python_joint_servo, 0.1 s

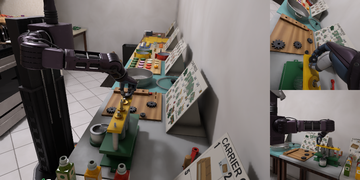R joints 97 43 -105 91 116 -47 -36, 530 -93 1010, 0 0 -100, 30 95 0, 21, tips 13 22 104, 19 56 105, 5 56 105, -8 33 50, -18 33 45. Torso joints 704. Base. Camera 863 -798 1408, -35 83 -43, 92 39 2
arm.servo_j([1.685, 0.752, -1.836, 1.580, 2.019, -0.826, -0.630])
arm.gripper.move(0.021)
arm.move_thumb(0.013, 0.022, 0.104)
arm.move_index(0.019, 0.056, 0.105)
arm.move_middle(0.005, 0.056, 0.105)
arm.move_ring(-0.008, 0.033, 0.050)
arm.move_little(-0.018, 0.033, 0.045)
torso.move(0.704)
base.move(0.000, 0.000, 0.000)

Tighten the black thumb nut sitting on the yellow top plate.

arm.servo_j([1.740, 0.767, -1.910, 1.664, 1.885, -0.722, -0.350])
arm.gripper.move(0.007)
arm.move_thumb(0.016, 0.048, 0.094)
arm.move_index(0.018, 0.045, 0.102)
arm.move_middle(0.004, 0.045, 0.101)
arm.move_ring(-0.008, 0.034, 0.049)
arm.move_little(-0.018, 0.034, 0.044)
